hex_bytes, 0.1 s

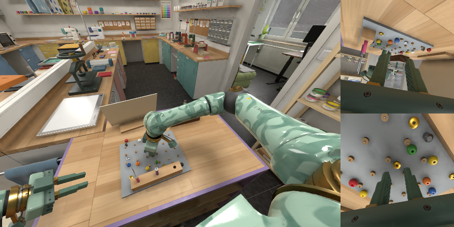R -89 502 302, -17 98 3, -18 0 -98, 25. L -312 441 151, 63 57 53, -64 0 77, 30. Base. Head -25 41. Camera 552, 0 65 76, 100 0 0

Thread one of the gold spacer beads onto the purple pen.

8187F785B800800800C61800800800800800800B91800800800800800
